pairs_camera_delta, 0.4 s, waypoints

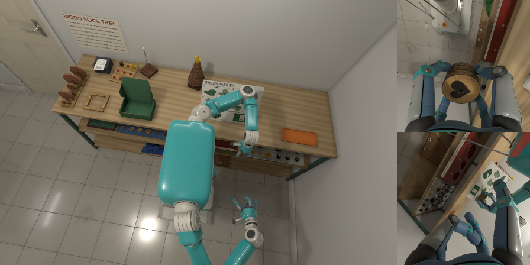R 261 378 1179, -3 -58 81, 28 -79 -55, 0, tips 0 23 84, 73 0 123, 0 12 125, -67 0 127. L 273 119 1317, -5 45 89, -69 -66 29, 48, tips 0 32 123, 38 0 123, 0 -30 122, -26 0 123. Base. Camera 2176, 5 -44 -90

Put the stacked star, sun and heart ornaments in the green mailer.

R: position x=-1 y=+0 z=-1 thumb thumb_x=+0 thumb_y=+0 thumb_z=+1 index index_x=+0 index_y=+0 index_z=+0 middle middle_x=+0 middle_y=-5 middle_z=-1 ring ring_x=+0 ring_y=+0 ring_z=+0 | L: position x=-1 y=+0 z=-1 grip=-14 thumb thumb_x=+0 thumb_y=-13 thumb_z=-4 index index_x=-22 index_y=+1 index_z=-7 middle middle_x=+2 middle_y=+18 middle_z=-6 ring ring_x=+19 ring_y=+1 ring_z=-8 | base forward=-127 left=-12 turn_left=+6.6
